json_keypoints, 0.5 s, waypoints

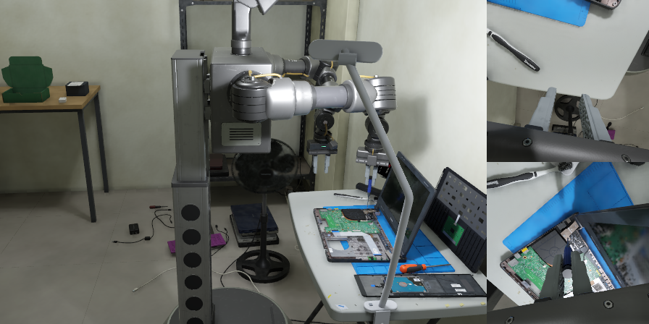R 516 38 140, 0 0 -100, 92 -39 0, 11. L 373 216 115, 0 0 -100, -100 -4 0, 33. Base. Camera 0 -1473 803, 4 93 -36, 100 -4 1
{"right": {"points": [516.4, 38.5, 260.4, 501.9, 44.2, 140.4, 530.6, 32.3, 140.4]}, "left": {"points": [372.0, 215.5, 235.0, 346.0, 214.6, 114.9, 399.0, 216.8, 115.1]}, "base": [0.0, 0.0, 0.000]}

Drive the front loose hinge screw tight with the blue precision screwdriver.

{"right": {"points": [511.4, 41.9, 260.0, 501.0, 41.9, 140.1, 521.1, 43.7, 140.0]}, "left": {"points": [372.1, 215.4, 234.9, 345.6, 214.6, 114.9, 398.7, 216.8, 114.9]}}
